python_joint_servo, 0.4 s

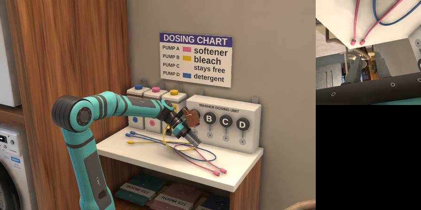R joints -1 -16 127 -55 69 100, 506 -163 113, 17 -76 -63, 98 21 1, 29. Camera -843 -1021 859, 74 59 -33, 62 -78 -3
arm.servo_j([-0.017, -0.283, 2.212, -0.963, 1.199, 1.753])
arm.gripper.move(0.029)

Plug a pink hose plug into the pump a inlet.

arm.servo_j([0.188, -0.134, 2.166, -0.942, 1.380, 2.009])
